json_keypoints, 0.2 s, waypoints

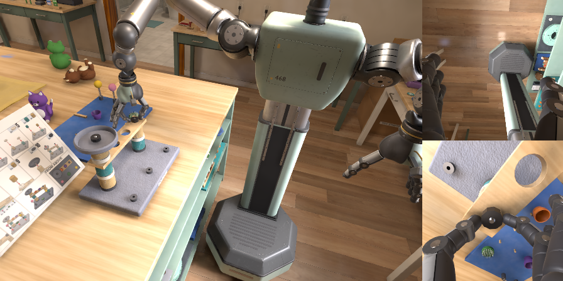R 272 -557 1026, -1 1 -100, 72 -70 -2, 26, tips 0 -23 145, 23 79 145, 0 21 146, -23 80 145. L 415 250 1150, 0 0 -100, 0 -100 0, 126, tips 0 76 145, 23 -74 147, 0 -74 147, -23 -74 147. Base. Camera 980 -34 1611, -75 -22 -63, -33 94 7
{"right": {"points": [273.1, -558.4, 1146.0, 255.0, -540.9, 1026.5, 288.1, -573.1, 1025.7], "thumb": [0.0, -23.5, 145.0], "index": [23.0, 78.7, 145.1], "middle": [0.0, 20.5, 146.3], "ring": [-23.0, 79.8, 144.7]}, "left": {"points": [415.5, 250.4, 1270.4, 415.3, 177.4, 1150.4, 415.1, 323.5, 1150.4], "thumb": [0.0, 75.7, 144.9], "index": [23.0, -74.0, 146.6], "middle": [0.0, -74.0, 146.6], "ring": [-23.0, -74.0, 146.6]}, "base": [0.0, 0.0, 0.000]}

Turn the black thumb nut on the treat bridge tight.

{"right": {"points": [274.6, -557.6, 1145.6, 247.7, -531.8, 1026.2, 298.4, -580.7, 1025.0], "thumb": [0.0, -36.9, 144.6], "index": [23.0, 93.3, 136.9], "middle": [0.0, 34.3, 146.4], "ring": [-23.0, 95.2, 135.5]}, "left": {"points": [415.4, 250.2, 1270.1, 415.3, 177.2, 1150.1, 415.2, 323.3, 1150.1]}, "base": [0.0, 0.0, -0.001]}
